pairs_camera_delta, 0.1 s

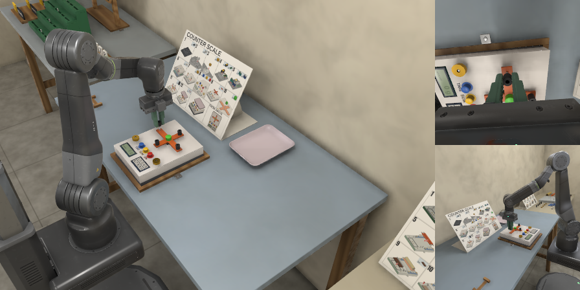R -218 -84 1551, 1 76 65, 81 -39 43, 14. Base. Camera 1050, -1 -76 -65

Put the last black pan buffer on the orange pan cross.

position x=+0 y=+2 z=+1 rotation rx=+0.0 ry=-0.2 rz=-0.2 grip=-14 | base forward=+0 left=+0 turn_left=+0.0
